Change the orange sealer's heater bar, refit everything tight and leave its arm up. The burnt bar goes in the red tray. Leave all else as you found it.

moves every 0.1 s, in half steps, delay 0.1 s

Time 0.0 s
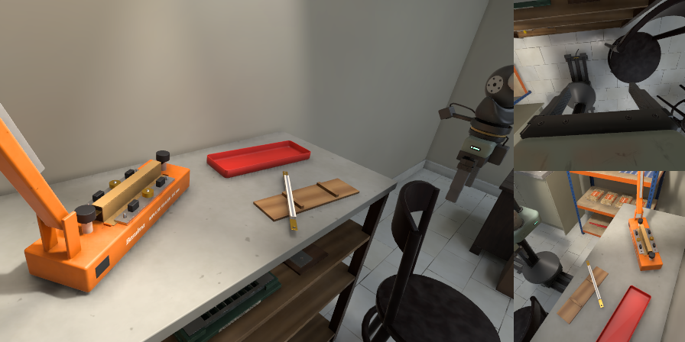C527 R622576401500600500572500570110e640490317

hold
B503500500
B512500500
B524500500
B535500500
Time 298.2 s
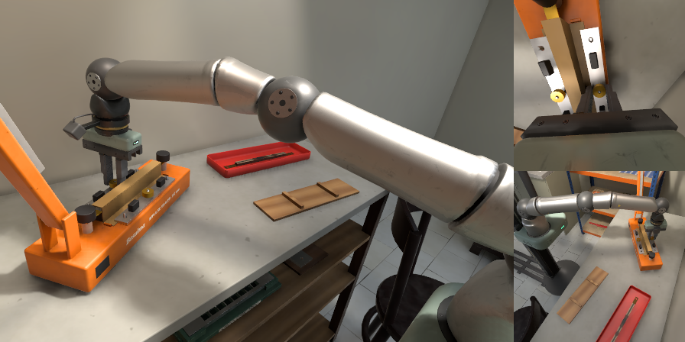C527 R433598405498600501409498541023e517534368

R501502502498612501500
R501502502498612501500
R501502502498610501500
R501502502497612499500
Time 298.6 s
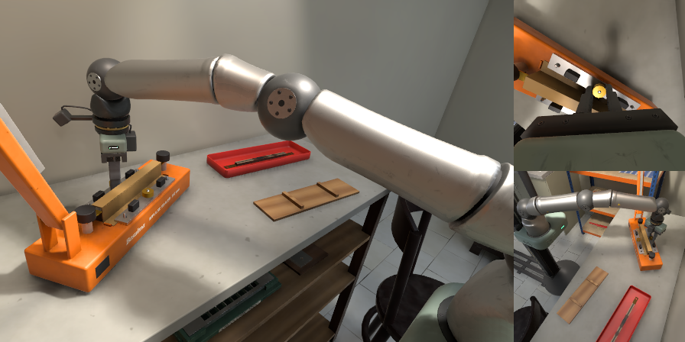C527 R433598405498600501471499596023e516532367

R501502502497612499500
R501502502498610501500
R501502502498612501500
R501502502498612501500
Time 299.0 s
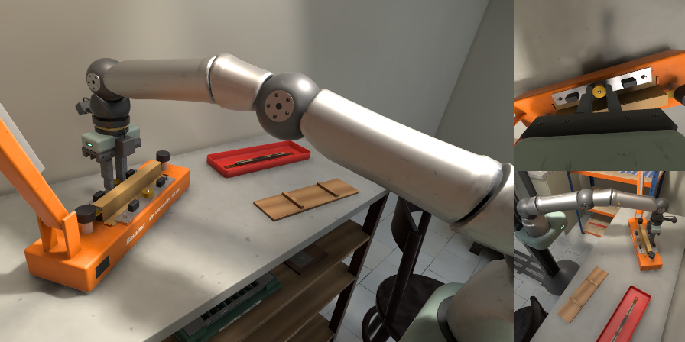C527 R433598405498600501553500585023e516532366

R501502502498612501500
R501502502498612501500
R501502502498612501500
R501502502498610501500
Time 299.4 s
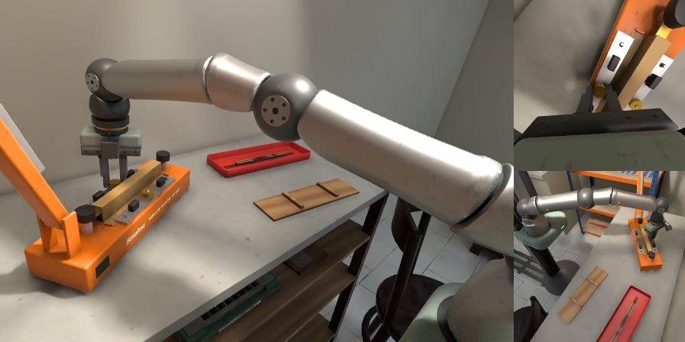C527 R433598405499600501597501525023e515532364

R501502502498612501500
R501502502498612501500
R501502502498610501500
R501502502498610501500
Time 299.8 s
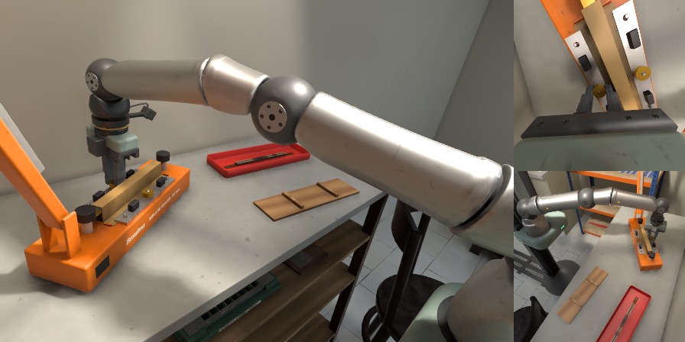C527 R433598405499600501576502435023e514533363

R501502502498612501500
R501502502500604500500
R501502502500564500500
R501502502500522500500
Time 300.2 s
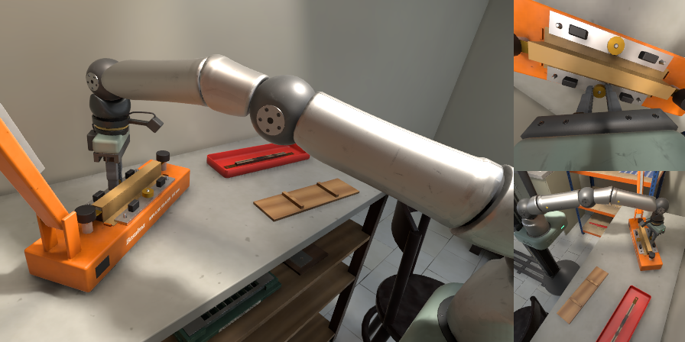C527 R433598405498600501509501400022e514532362

hold
hold
R501502502502452499510
R501502502502404499506
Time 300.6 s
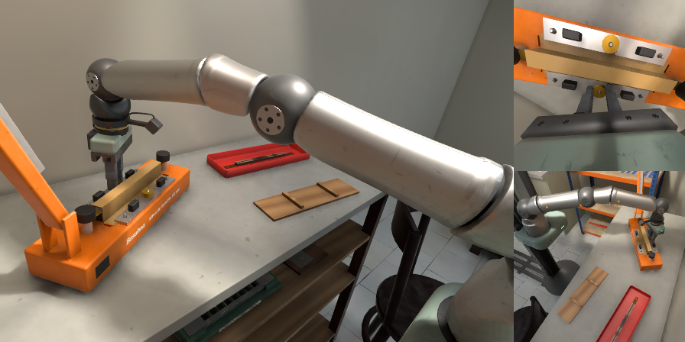C527 R433598405498600501509501400022e514532362

R500502500502388499500
R499498498502388499500
R499498498502390499500
R500500500502390499500
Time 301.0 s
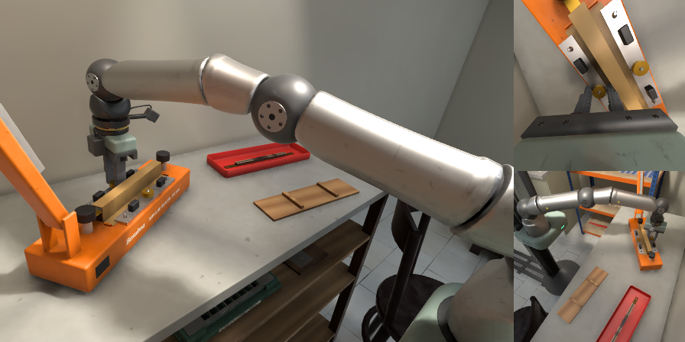C527 R433598405499600501581502441028e514532363

R500500500502390499500
R500500500502388499500
R500500500502388499500
R500500500502390499500e505502514
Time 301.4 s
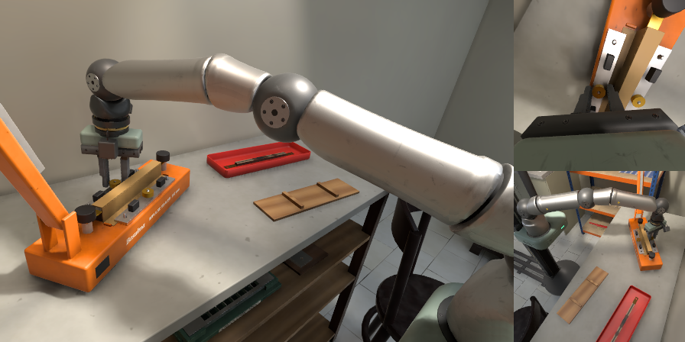C527 R433599405499600501598501522028e515532364

R500498500502390499500
R501500502500390500500
R499500498502388499500
R500500500502388499500
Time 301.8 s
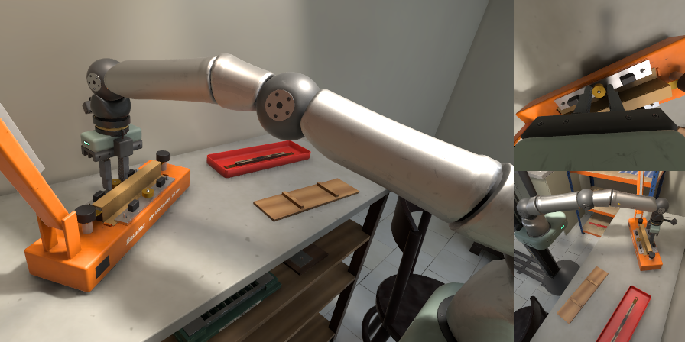C527 R433598405498600501547500588028e516532366

R500500500502390499500
R500500500502390499500
R500500500502390499500
R500500500502388499500
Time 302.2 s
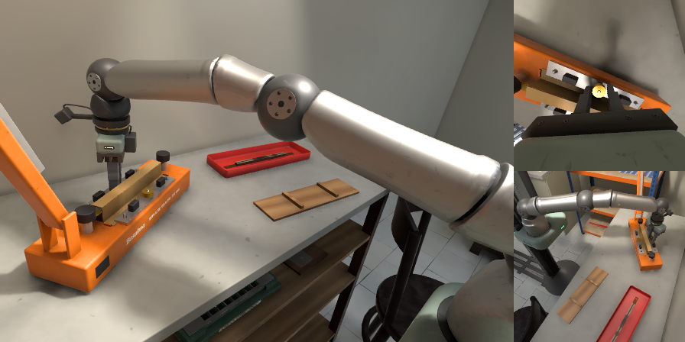C527 R433598405498600501465499594028e516533367

R500500500502388499500
R500500500502390499500
R500500500502390499500
R500500500502388499500
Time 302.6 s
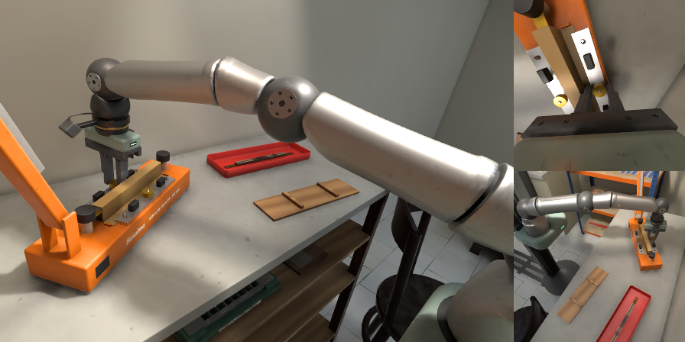C527 R433598405499600501406499535028e517533368

R500500500502390499500
R500500500500398500500
R500500500500436500500
R500500500501486502472
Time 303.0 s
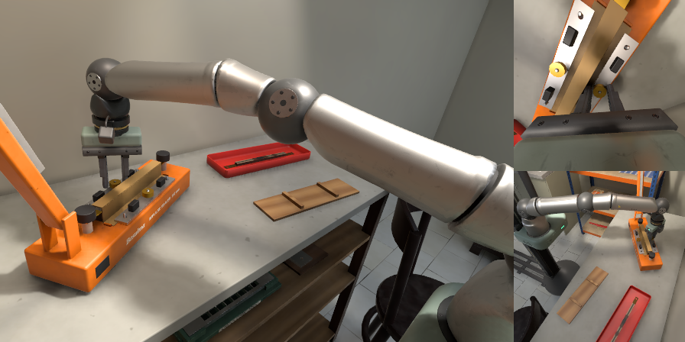C527 R433598405499600500409499459028e517534369

R500500500500544500500
R501498502498590501500
R501498502498610501500
R501500502498612501500
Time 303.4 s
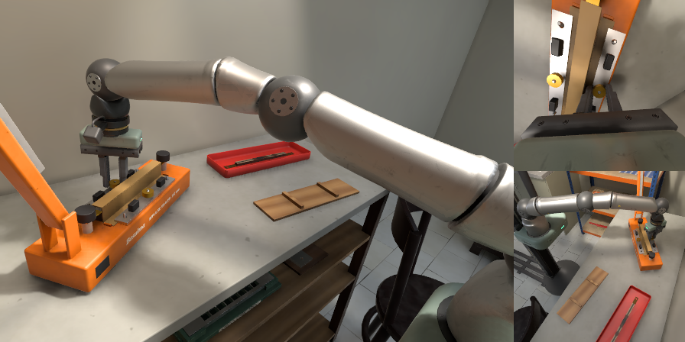C527 R433598405498600501400498499023e517533369

R501500502498612501500
R501500502498612501500
R501500502498612501500
R501500502498612501500
